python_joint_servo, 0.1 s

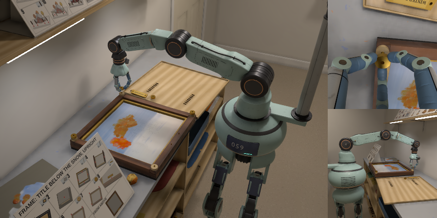R joints 93 71 40 6 71 -159, -53 -699 100, 0 1 -100, 45 90 1, 21, tips 0 -18 146, 17 9 146, -16 9 146. Torso joints 299. Base. Camera 1312 150 1110, -74 -32 -59, -41 91 1
arm.servo_j([1.621, 1.238, 0.691, 0.112, 1.235, -2.769])
arm.gripper.move(0.021)
arm.move_thumb(0.000, -0.018, 0.146)
arm.move_index(0.017, 0.009, 0.146)
arm.move_middle(-0.016, 0.009, 0.146)
torso.move(0.299)
base.move(0.000, 0.000, 0.000)

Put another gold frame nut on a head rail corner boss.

arm.servo_j([1.620, 1.253, 0.683, 0.112, 1.230, -2.768])
arm.gripper.move(0.006)
arm.move_thumb(0.000, -0.011, 0.143)
arm.move_index(0.006, 0.004, 0.141)
arm.move_middle(-0.006, 0.004, 0.141)
